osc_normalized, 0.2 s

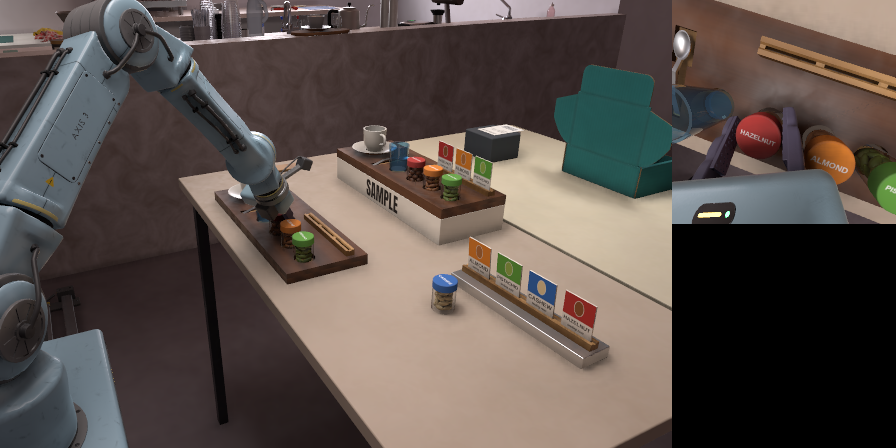R 574 379 51, 46 27 -85, 50 -87 0, 49. Base. Camera 178 -633 542, 40 81 -42, 89 -45 0

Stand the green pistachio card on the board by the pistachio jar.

[0.010, -0.021, 0.152, 0.000, 0.000, 0.000, -0.36, 0.000, 0.000, 0.000]
